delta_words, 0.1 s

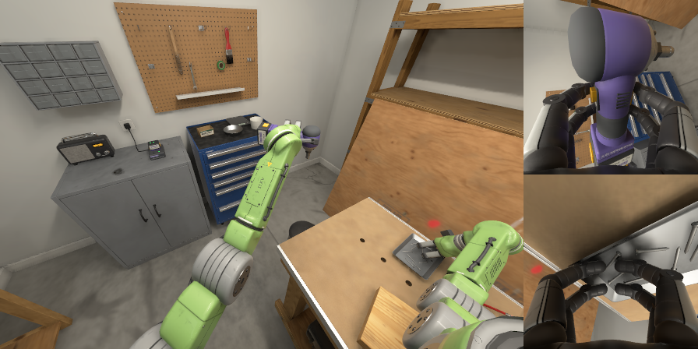R 671 698 372, -2 94 34, -100 0 -6, 10, tips 18 -13 130, 18 13 131, -18 13 131, -18 -13 131. L 116 308 621, 26 34 90, -6 94 -34, 44, tips 19 36 146, 18 -24 145, -18 -25 146, -18 32 146. Base. Camera 705, 0 62 78, 100 0 0

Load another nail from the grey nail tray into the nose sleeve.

R left 1 down 1 near 1 tipaway 0 close 1t500501501i500499500m500499500r500501500 L left 1 up 4 near 2 close 14t499471492i501534485m501535483r501456481 B500500500
